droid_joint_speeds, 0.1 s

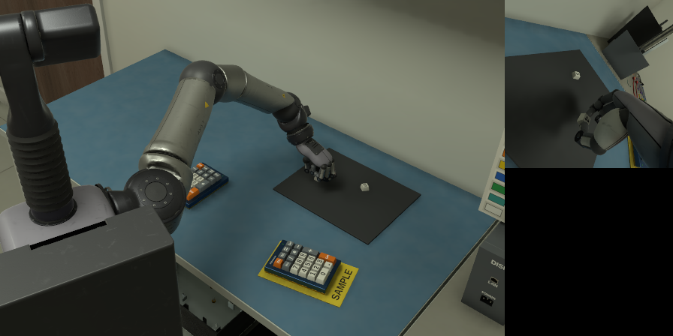R joints 117 37 -48 69 -9 -54 107, 251 -634 834, 0 0 -100, -91 -41 0, 6, tips 14 25 90, 15 50 92, 6 37 57, -8 34 52. Torso joints 722. Base. Camera -682 65 1787, 68 -38 -62, -48 -88 1

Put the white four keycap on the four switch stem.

[0.26, -0.37, -0.06, 0.66, -0.22, 0.61, -0.28, 0.97, 0.000, 0.000, 0.000, 0.000, 0.000, 0.000, 0.000, 0.000, 0.000, 0.000, 0.000, 0.000, 0.000, 0.000, 0.000, 0.00]
